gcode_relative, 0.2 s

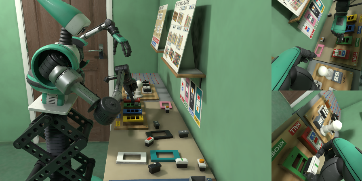R 393 112 88, 35 1 -94, 0 100 1, 25, tips 15 18 125, 15 72 125, 7 45 62, -10 42 56, -22 42 51. L 320 369 302, 2 0 -100, -71 70 -1, 96, tips 15 12 123, 21 -106 124, 4 -106 125, -13 -107 122, -28 -104 102. Base. Camera 369 -1270 546, 3 96 -29, 100 -3 0

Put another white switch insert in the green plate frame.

T1 G91 G1 X-0.9 Y0.8 Z-1.2 A0.0 B0.0 C0.0 S10.4
